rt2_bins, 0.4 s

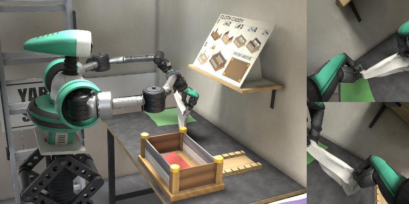R 657 16 993, 2 12 -99, 100 -5 1, 0, tips 18 41 122, 24 47 125, 6 44 123, -10 43 56, -22 42 51. L 668 182 1030, 0 -6 -100, -100 2 0, 0, tips 14 -39 125, 24 -49 125, 7 -51 127, -10 -43 56, -22 -42 51. Base. Camera -215 -1569 1660, 37 87 -34, 92 -38 2

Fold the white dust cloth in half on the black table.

0 128 127 150 128 128 131 255 128 128 128 128 128 128 128 128 128 128 128 128 128 128 128 125 127 150 128 128 130 255 128 128 128 128 128 128 128 128 128 128 128 128 128 128 128 128 128 128
